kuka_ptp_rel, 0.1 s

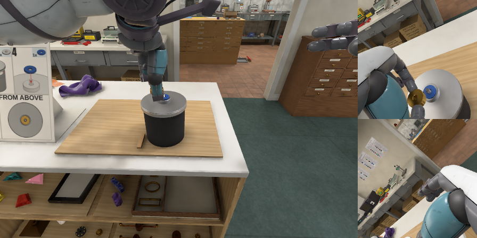R joints 76 29 12 136 76 -90 94, 590 -158 1200, 8 98 -18, 99 -10 -10, 119, tips 21 -14 152, 30 130 154, 6 130 155. L joints 149 50 -89 130 -101 105 -76, 614 160 1061, 0 -1 -100, -88 -48 1, 14, tips 25 -33 133, 26 -80 135, 9 -55 79. Torso joints 289. Camera 261 20 1255, 79 18 -58, 22 -98 0

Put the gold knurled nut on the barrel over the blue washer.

L: PTP_REL {A1 -0.29, A2 -0.55, A3 -0.14, A4 -0.93, A5 -0.45, A6 -0.22, A7 -0.36}
L: GRIP(0.1)
